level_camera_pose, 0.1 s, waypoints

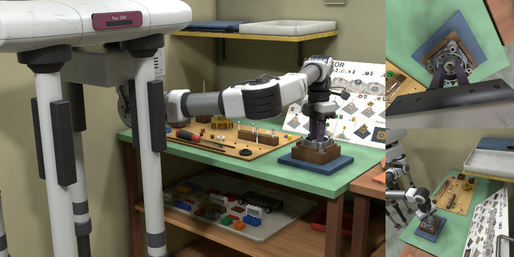R 373 449 1463, 0 100 -1, 37 -1 -93, 26. Base. Camera 1309, -1 27 96, 100 2 0
R593612616500600499537499407026 B500500500

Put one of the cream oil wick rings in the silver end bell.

R593612616500600499535499406032 B500501500
